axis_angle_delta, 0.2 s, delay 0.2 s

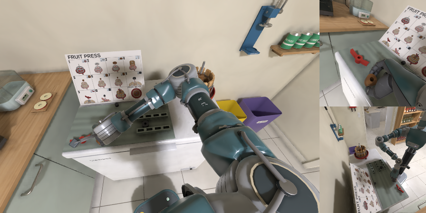R 479 111 32, -3 26 -97, 99 13 0, 36, tips 15 20 125, 23 71 125, 6 71 126, -10 40 66, -21 39 59. Base. Camera 122 -37 598, 56 -29 -77, -46 -89 0

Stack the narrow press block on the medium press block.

position: 0.0 0.0 0.0; gripper: 1.7; thumb: 0.0 0.2 0.0; index: 0.0 -0.4 0.0; middle: 0.0 -0.4 -0.1; ring: 0.0 0.0 -0.1; little: 0.0 -0.1 -0.1
base: 0.0 0.0 0.0
